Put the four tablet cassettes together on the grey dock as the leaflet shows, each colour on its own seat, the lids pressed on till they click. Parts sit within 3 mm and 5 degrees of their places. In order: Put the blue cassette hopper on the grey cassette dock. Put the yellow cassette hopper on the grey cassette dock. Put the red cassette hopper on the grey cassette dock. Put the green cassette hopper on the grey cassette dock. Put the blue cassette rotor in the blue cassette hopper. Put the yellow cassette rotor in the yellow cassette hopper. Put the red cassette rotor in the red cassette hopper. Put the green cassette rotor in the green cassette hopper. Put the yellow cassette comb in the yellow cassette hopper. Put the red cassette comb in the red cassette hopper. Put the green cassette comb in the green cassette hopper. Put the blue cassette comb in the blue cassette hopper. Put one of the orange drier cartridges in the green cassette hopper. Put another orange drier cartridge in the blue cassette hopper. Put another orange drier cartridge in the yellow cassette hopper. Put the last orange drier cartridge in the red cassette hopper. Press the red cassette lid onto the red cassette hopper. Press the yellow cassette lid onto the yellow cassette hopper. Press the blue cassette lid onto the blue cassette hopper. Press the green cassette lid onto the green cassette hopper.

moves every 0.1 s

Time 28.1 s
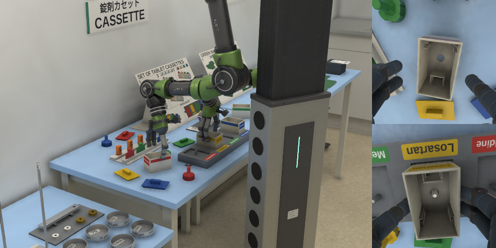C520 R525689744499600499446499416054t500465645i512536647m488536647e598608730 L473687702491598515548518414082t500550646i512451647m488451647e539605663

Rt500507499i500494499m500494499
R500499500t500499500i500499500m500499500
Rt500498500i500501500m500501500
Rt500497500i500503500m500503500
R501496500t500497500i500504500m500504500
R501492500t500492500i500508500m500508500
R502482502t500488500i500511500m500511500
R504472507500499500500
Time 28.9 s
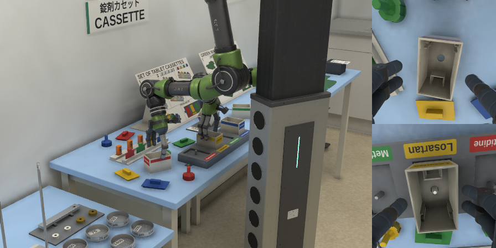C520 R525685744499600499446499416075t500454645i512546647m488546647e599608730 L473687702491598515548518414082t500550646i512451647m488451647e539605663

R509463520500497500500i500505500m500505500
R515459535500495500500
R520463549500493500500
R524471559500492500500
R527481565501492500500
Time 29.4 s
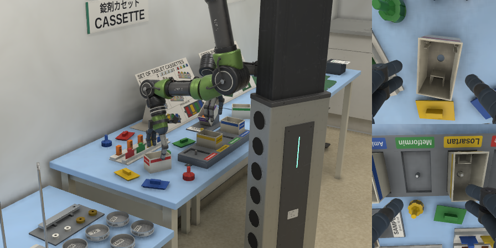C520 R531670762499600498454498411081t500451645i512549647m488549647e608609731 L473687702491598515548518414082t500550646i512451647m488451647e539605663

R528488568501491500500
R528494569501491500500
R528498569501491500500
R528502569501491500500
R528505569502491500500
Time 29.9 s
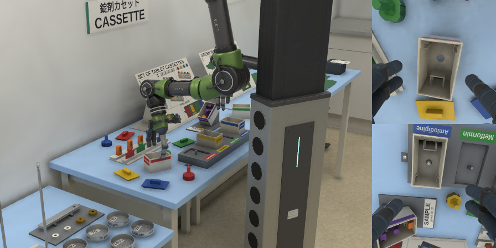C520 R543669791499600498465498406081t500450645i512549647m488549647e612609731 L473687702491598515548518414082t500550646i512451647m488451647e539605663

R527507569502491500500
R527509569502491500500
R527511568501491500500
R527513568501490500500
R527515568501491500500
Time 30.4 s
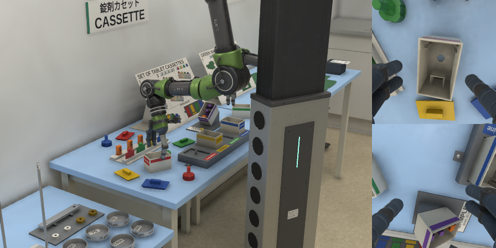C520 R554673820500600498479498402081t500450645i512549647m488549647e607608737 L473687702491598515548518414082t500550646i512451647m488451647e539605663

R526516568502491500500
R526518567502491500500
R525520565501491500500
R523522558501492500500
R519522549501494501500
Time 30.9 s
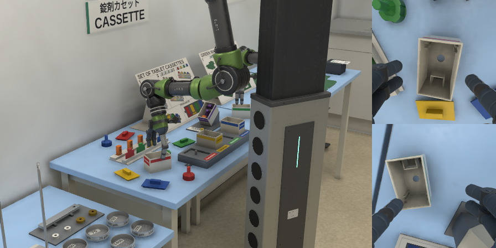C520 R565681847500600499491499400081t500450645i512549647m488549647e601605754 L473687702491598515548518414082t500550646i512451647m488451647e539605663

R513519533501496501500
R508515520501497501500
R504509509
hold
hold
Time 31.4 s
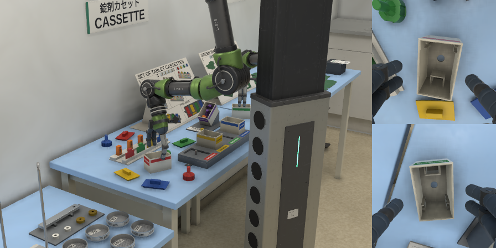C520 R568686855499600499494499400081t500450645i512549647m488549647e600602762 L473687702491598515548518414082t500550646i512451647m488451647e539605663

hold
L501505499t500497500i500504500m500504500
L501511499t500496500i500505500m500505500
L501517499
L500519499t500496500i500505500m500505500
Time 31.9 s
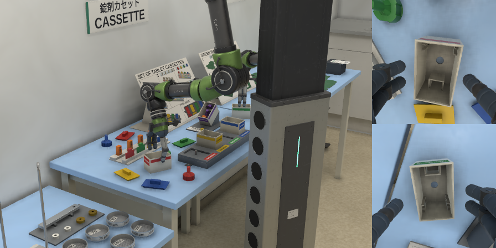C520 R568686855499600500494500400081t500450645i512549647m488549647e600602762 L473690702491598515548518414075t500547646i512455647m488455647e538605663

L500517499t500496500i500505500m500505500
L500513499t500496500i500505500m500505500
L500507499500500500500t500496500i500505500m500505500
L501503499t500495500i500505500m500505500
Lt500495500i500505500m500505500
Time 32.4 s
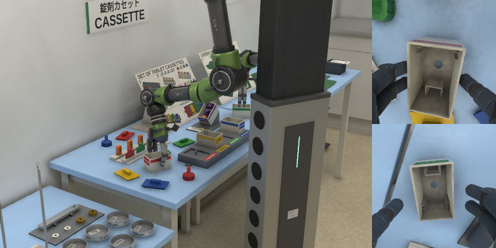C520 R568686855499600500494500400081t500450645i512549647m488549647e600602762 L473695702491598515548517414061t500540646i512463647m488463647e537606664

Lt500495500i500505500m500505500
L500496499t500495500i500505500m500505500
L500493500t500499500i500501500m500501500
L498487503500498501500t500494499i500504499m500504499
L495482507501495502500t500489498i500507499m500507499
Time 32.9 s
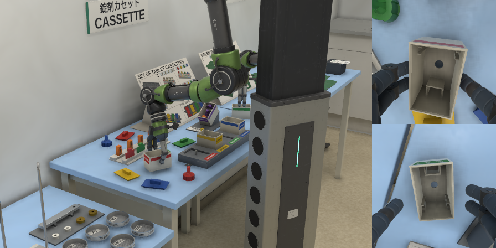C520 R568686855499600500494499400081t500450645i512549647m488549647e600602762 L473693702491598515549517414056t500538646i512465647m488465647e537606664

L489478516504488504500t500485497i500510498m500510498
L484477524506481506500i500510498
L480478532508474507500t500486497i500512498m500512498
L480480536509470506500
L482483538509466503500
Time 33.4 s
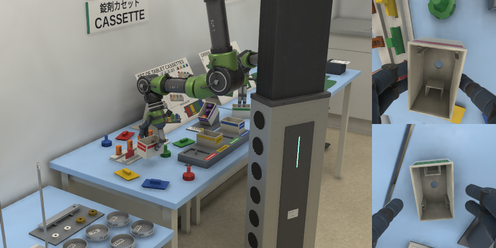C520 R568686855499600500494500400081t500450645i512549647m488549647e600602762 L465684714477596518572530437054t500536645i512466647m488466647e534606665

L487485537509463500500
L494487534508460497500
L502489530506459495500
L512491525504458493500
L520493520503458492500
